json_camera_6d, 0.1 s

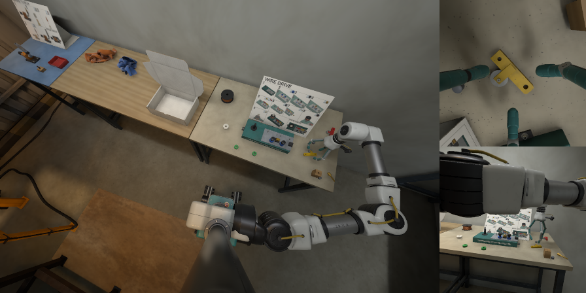R 607 34 937, 1 35 94, -95 30 -10, 66, tips 0 -40 199, 34 20 199, -34 20 199. Base. Camera 956, -2 -36 -93
{"arm": {"position": [0.607, 0.034, 0.937], "rotation": [0.310, 0.888, -0.340, -0.951, 0.295, -0.097], "gripper": 0.066, "thumb": [0.000, -0.040, 0.199], "index": [0.034, 0.020, 0.199], "middle": [-0.034, 0.020, 0.199]}, "base": [0.000, 0.000, 0.000]}

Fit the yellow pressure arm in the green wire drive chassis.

{"arm": {"position": [0.609, 0.034, 0.942], "rotation": [0.351, 0.874, -0.336, -0.936, 0.333, -0.112], "gripper": 0.067, "thumb": [0.000, -0.040, 0.199], "index": [0.035, 0.020, 0.199], "middle": [-0.034, 0.020, 0.199]}, "base": [0.000, 0.000, 0.000]}
